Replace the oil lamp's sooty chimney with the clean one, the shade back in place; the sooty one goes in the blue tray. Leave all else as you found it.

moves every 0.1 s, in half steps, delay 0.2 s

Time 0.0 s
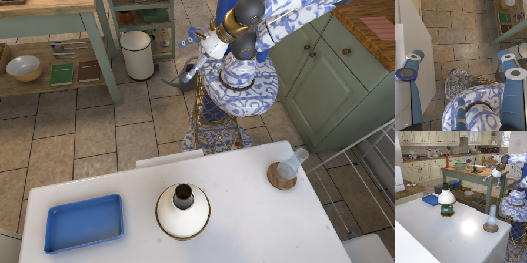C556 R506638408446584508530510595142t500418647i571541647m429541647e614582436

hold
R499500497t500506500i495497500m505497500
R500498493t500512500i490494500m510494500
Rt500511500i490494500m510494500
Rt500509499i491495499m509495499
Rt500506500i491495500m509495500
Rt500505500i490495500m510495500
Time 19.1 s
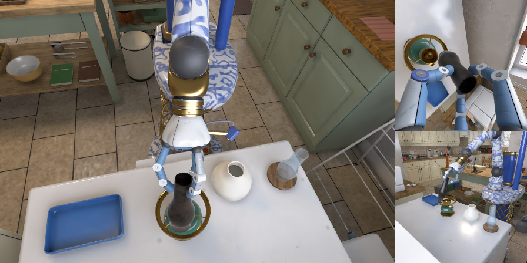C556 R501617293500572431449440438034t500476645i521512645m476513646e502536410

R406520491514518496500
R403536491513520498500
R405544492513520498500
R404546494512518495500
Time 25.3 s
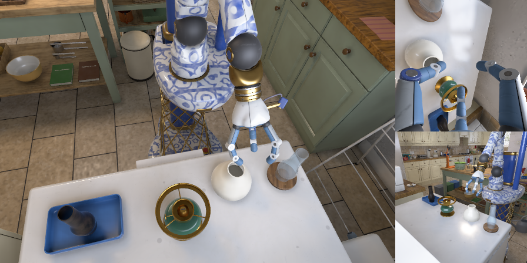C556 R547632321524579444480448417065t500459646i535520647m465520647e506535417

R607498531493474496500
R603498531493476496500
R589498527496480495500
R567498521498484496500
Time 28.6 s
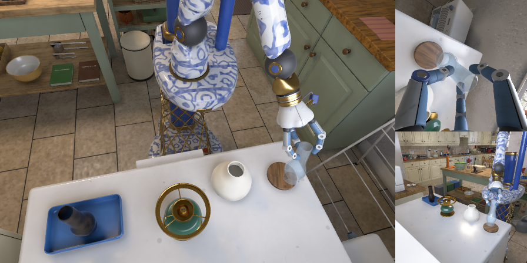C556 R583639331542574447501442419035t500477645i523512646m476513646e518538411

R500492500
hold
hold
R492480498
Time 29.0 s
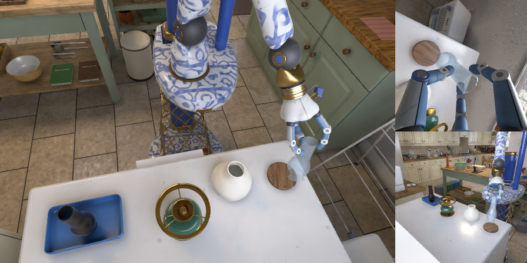C556 R583635331542574448501442419035t500477645i523513646m476513646e516537412

R479460492501504498500
R447452483501512498500i493499498
R423458473501518498500
R407470466501522498500m510497497
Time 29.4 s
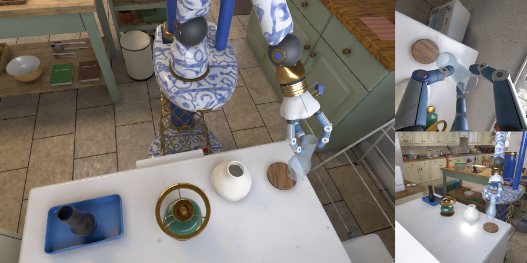C556 R581631330541574447500442419035t500477645i523513646m476513646e513536414

R399480463501524498500
R394484463500524500500
R394484463500526500500
R394484463499526497500
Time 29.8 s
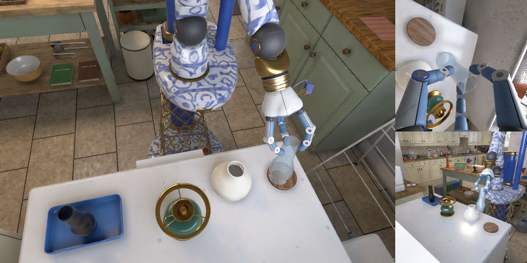C556 R562624323534574442487443419035t500477645i523513646m476513646e507535419

R394486463499526497500t500502500
R392486462500526500500
R392484462500526500500
R394484463498526499500m510498496
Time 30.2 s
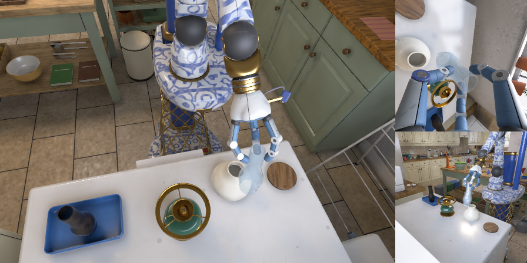C556 R540621314524574437471443423035t500477645i523513646m476513646e504534422

R396486464498524499500
R400488464500524500500i492499498
R408496467500522500500m510498497
R433508476498516499500
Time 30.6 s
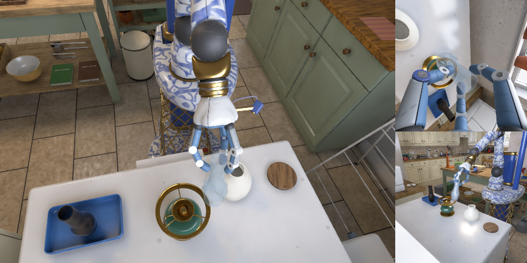C556 R517617306513573433457443430035t500477646i523513646m477513646e502534420

R460520485498508499500
R482516494500504500500m510497497
hold
hold
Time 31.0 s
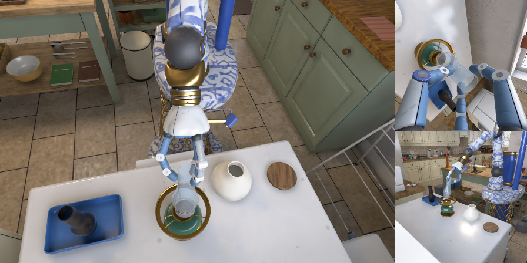C556 R502620300506573432448444435035t500477646i523513646m477514646e500535414

hold
hold
R500512500i492499497
R499522502
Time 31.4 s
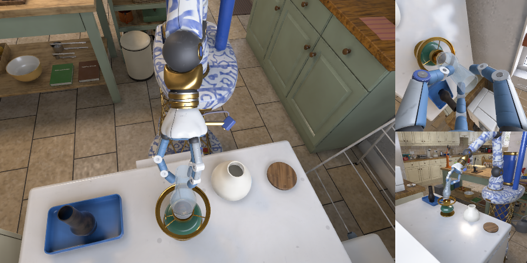C556 R502620300505573432448444436035t500477646i523513646m477513646e500535414

R500520500t500501499
R502514501
R500510504
R498508508
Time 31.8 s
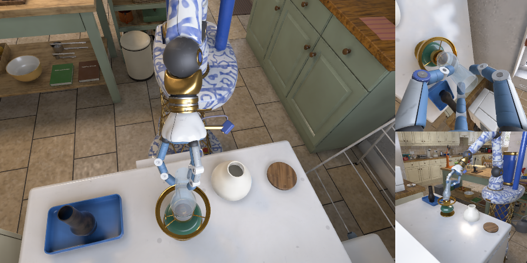C556 R502623300505573432448444436035t500477646i522513646m477513646e500536413

R499506509
R501506505503500499500
R502506497507500500500
R501506487512498500500
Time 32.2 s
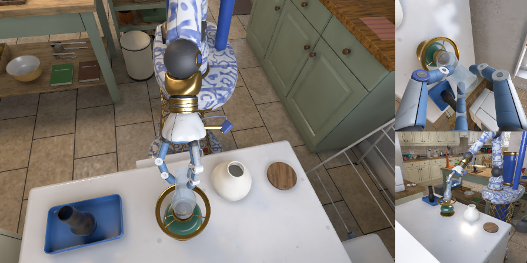C556 R502625301505573432448444436035t500476645i522513646m477513646e500536413

R500504477519498500500
R499506469523500500500
R499508467523502500500
R498508471519502500500
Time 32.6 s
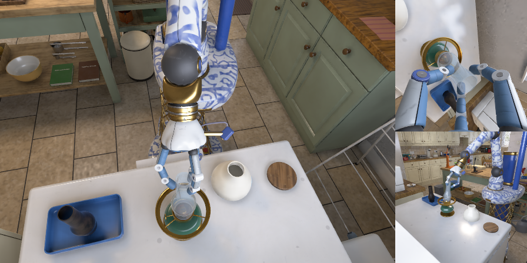C556 R502627298506580441448452429035t500476645i522513646m477513646e500537408

R500506484512500500500i492499498
hold
hold
hold
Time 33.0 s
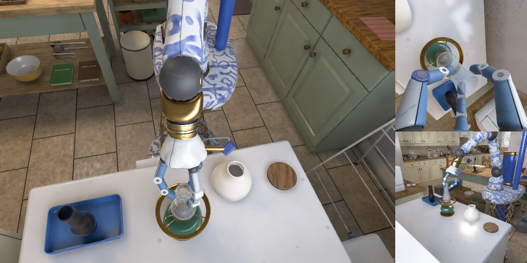C556 R502628293505587451448460424035t500477645i523514646m478514646e501540399

Ri493499498m506497498
R500500500t500501500i498500499m502499499
Rt500499500i501500500m499500500
Rt500498500i501501500m499501500
Rt500497500i501501500m499501500
Rt500497500i502501500m498501500
Rt500493500i505503500m495503500
R499486502
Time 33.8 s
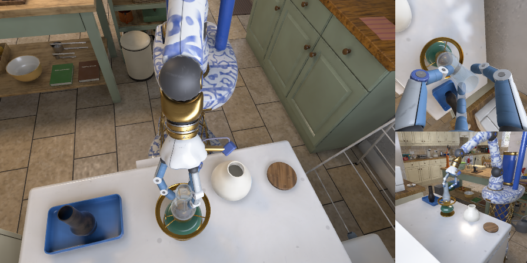C556 R502628293505587451448460424039t500474645i526515646m476515646e501540399

R499462502t500489501i508505500m491504500
R506438506503498499500t500485501i511507500m487506500
R516422512504496500500i509505500
R538438527509492501500
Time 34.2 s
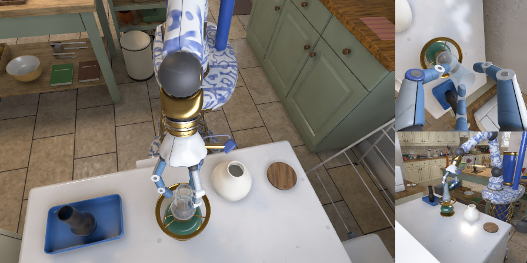C556 R502625294505587451448460424053t500467646i531518646m471518646e501539400

R564480549517486503500
R582516562522480506500
R585532564522478506500
R583542563522478506500
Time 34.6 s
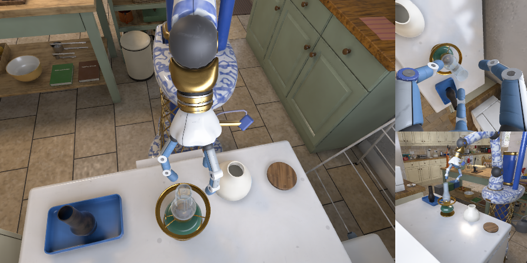C556 R509613300507590457453465419075t500455646i539523646m460523646e503537406

R580552561522480506500
R573564557519480507500
R562576548515482506500
R549588538511486504500e510510467
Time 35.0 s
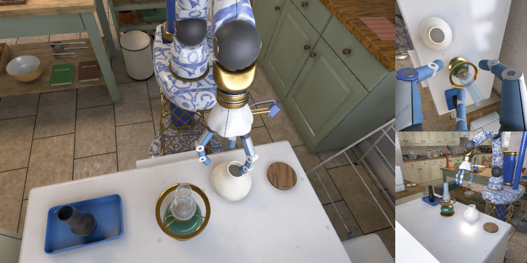C556 R527622315508596473468477408075t500454646i539523646m460523646e506537407

R534594525510490503500
R520584514506494501500
R509566508
R502540504
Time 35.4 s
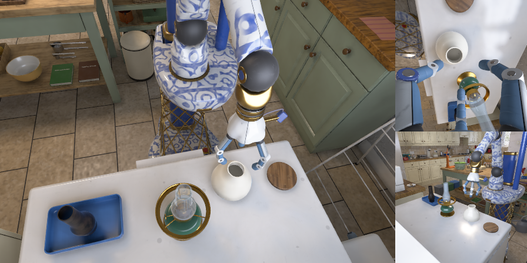C556 R538641323505598482480484403075t500454646i539523646m460523646e509539401

R499516502
hold
hold
hold
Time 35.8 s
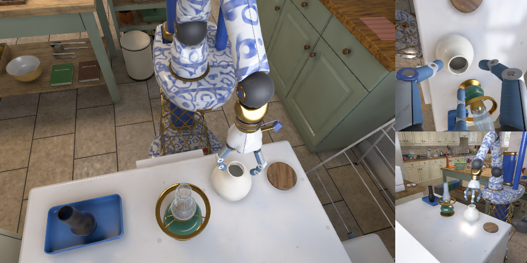C556 R539651324506598483481485403075t500454646i539523646m460523646e510541396

R500516500
R501532498t500502501i498499501m502499501
R501542498t500505501i496498501m504498501
R498544499t500505500
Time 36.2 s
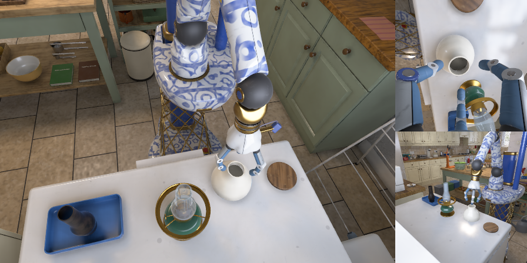C556 R539653325506598484481485403075t500454646i539523646m460523646e511542396

R500540500t500506500i495497500m504498500
R500530500t500506500i495497500m504497500
R500516500t500505500i495497500m504497500
Rt500506500i495497500m504497500
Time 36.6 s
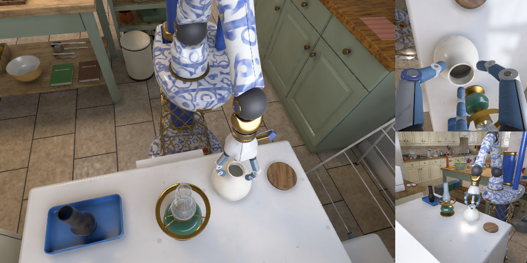C556 R539662324506598484481485403064t500461647i535520647m464521647e512544390

Rt500506500i495497500m505498500
Rt500506500i498499500m505498500
Rt500500499i500499499m505498500
Rt500503499i496497499m502498500
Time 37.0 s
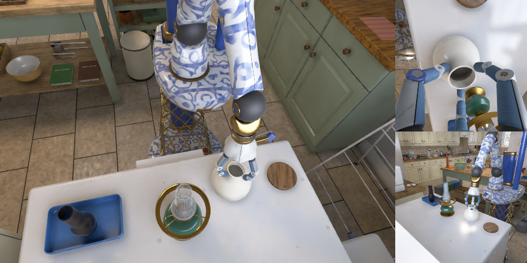C556 R539663324506598483481485403053t500467647i530518647m469518647e513545389

Rt500508498i490493497m507495498
Rt500513497i484491495m512493496
Rt500514496i484490494m514492495
Rt500513496
R500494500t500512496m514491495
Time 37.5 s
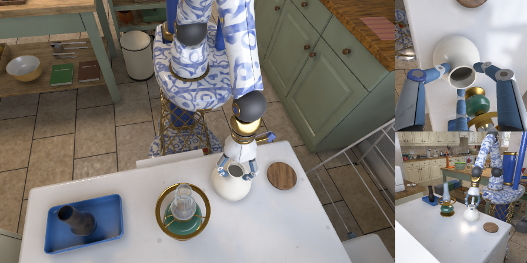C556 R539663324506598483481485403050t500468647i529518647m471517647e513545389

R499474502
R499450502
R498424499
R497404498
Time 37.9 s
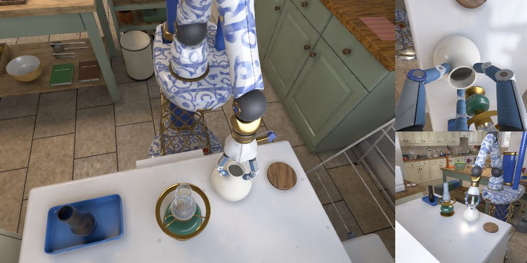C556 R539660324506598484481485403050t500469647i529518647m471517647e512543392

R494392494
R492388493500502500500
R489388491500504500500
R485388486500506500500
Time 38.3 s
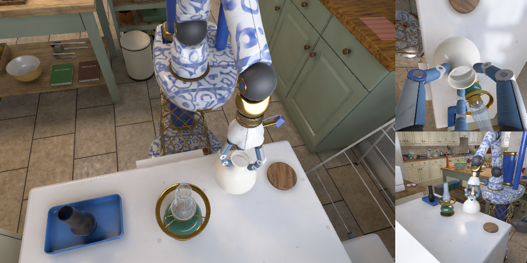C556 R538639324506598483480485403050t500469647i529518647m471517647e508539403

R476390481500506500500
R470394475500508500500
R461402468500512500500m515492495
R452410460502514501500
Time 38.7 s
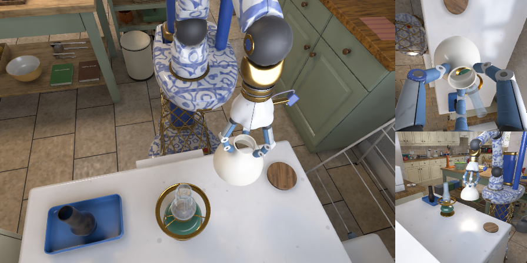C556 R535618321505598483477484404050t500469647i529518647m471517647e507537407

R439426450502516501500
R429440444500520500500
R421452437499520502500
R419462436499520502500
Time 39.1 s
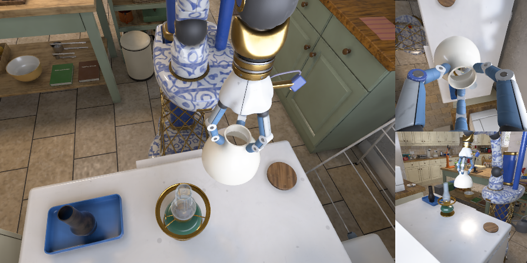C556 R523597311503599483466485407050t500469647i529518647m471517647e505539400

R422478435499520502500
R428492441500518500500
R450514459498510499500
R473528479497504501500
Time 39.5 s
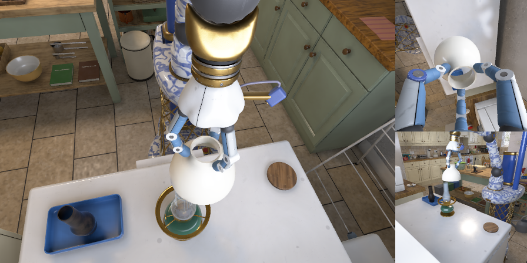C556 R506590297500599483452486413050t500469647i529518647m471517647e502547386

R491520495i486489495m515492494
R500506500499502502500
hold
hold
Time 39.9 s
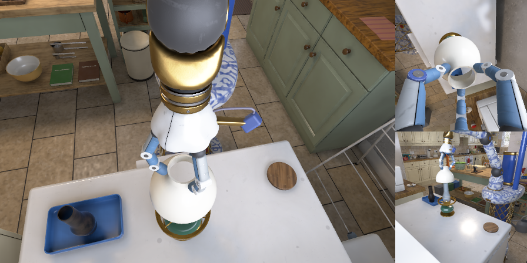C556 R501595293500598483450485415050t500469647i529517647m471517647e501548384

hold
Ri485491495m513492495
R500510500
R499532502501500498500
R499556502
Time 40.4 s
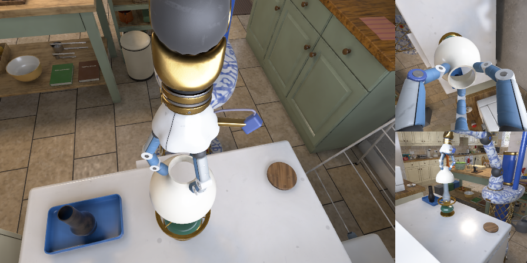C556 R501595293499598483449485415050t500468647i530517647m472517646e501548384

R499578502501500498500
R499588502503500499500
R499590502
R500584500
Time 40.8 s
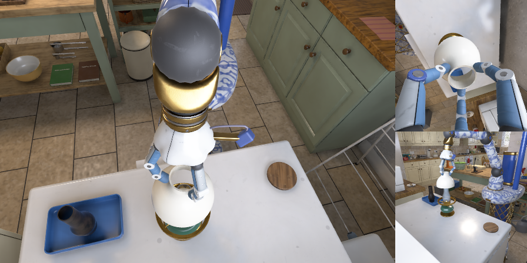C556 R501609293501599484449486415050t500468647i530517647m472517646e501547385

R501578503
R501568503
R500552500m513491495
R500536500
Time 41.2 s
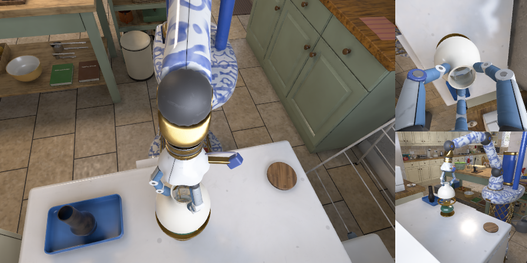C556 R501627293501599485449487415050t500468647i530517647m472517646e501549382

R499526502
R499516502
R500506500
hold
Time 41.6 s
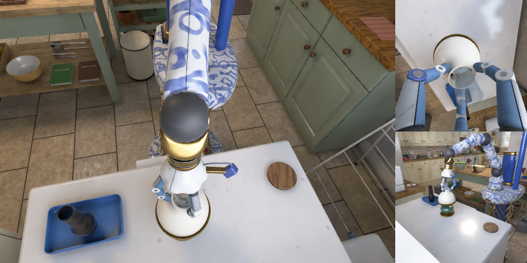C556 R501635293501599484449487415050t500468647i529517647m472517646e501549381

hold
Rt500506498i492495498m507495498
R500498500t500499500i499500500m501500500
Ri501500500m499500500
Rt500499500i501501500m499501500
Rt500499500i502501500m498501500
Rt500498500i502501500m498501500
Rt500491500i507504500m493504500
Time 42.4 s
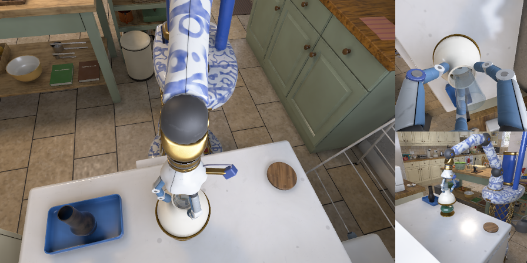C556 R501635293501599484449487415055t500466647i532518647m469518647e501550381

R500488500t500495500i504502500m496502500
R500466500t500492500i507504500m493504500
R499442502t500489500i509505500m490506500
R500420504498500499500t500485500i513508500m486508500
R499412521494500499500t500487499i511506499
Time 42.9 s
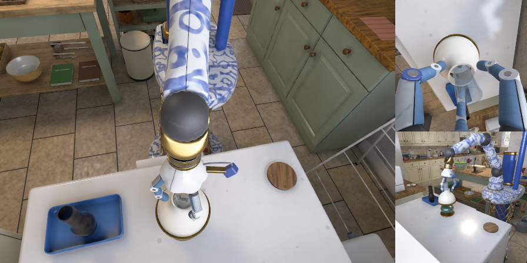C556 R501631293501599484449487415071t500457647i538522647m463521647e501549383

R502418548483500501500
R500434570474500501500
R501452580469500501500
R500470570474500501500
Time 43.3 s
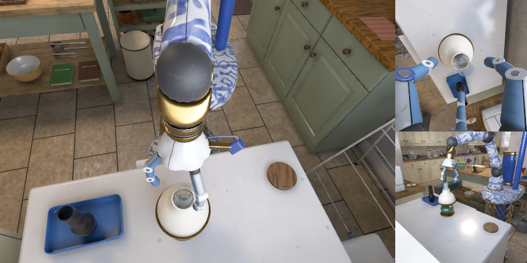C556 R501615298501598478449481416098t500443647i549529647m451528647e501543393

R502480552480498502500
R501488531490500501500
R500496512497500501500
hold
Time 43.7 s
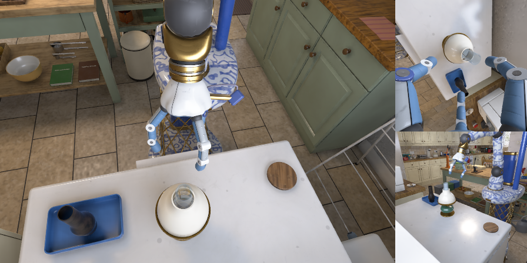C556 R501607312500591459450465421100t500442646i551529646m450529647e501535418

hold
hold
hold
hold
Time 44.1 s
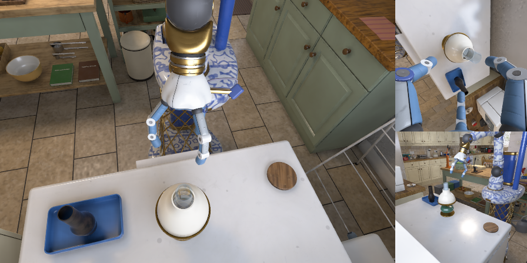C556 R501607313500591458450463422100t500442646i551529646m450529647e501534420

hold
hold
hold
hold
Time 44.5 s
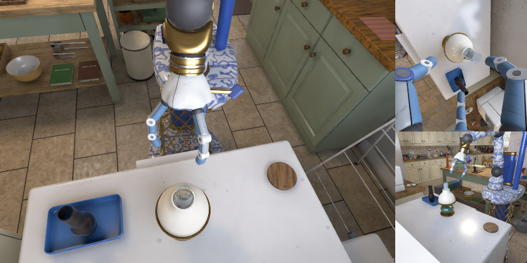C556 R501607313500591458450464422100t500442646i551529646m450529647e501534420

hold
hold
hold
hold
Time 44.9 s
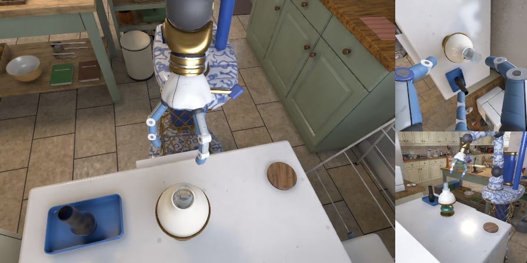C556 R501607313500591458450464422100t500442646i551529646m450529647e501534420

done
